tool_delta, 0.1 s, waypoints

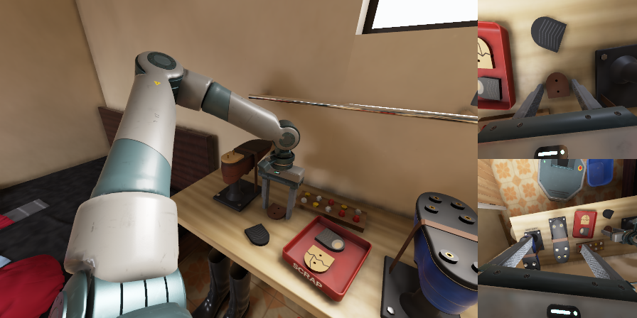R 360 39 209, 0 100 0, -59 0 81, 128. L 125 434 504, 0 100 0, -80 0 59, 74. Base. Head 54 26. Camera 1210, 0 44 90, 100 0 0

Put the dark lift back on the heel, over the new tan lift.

R500500500500500500500 L500500500500500500460 B500499500
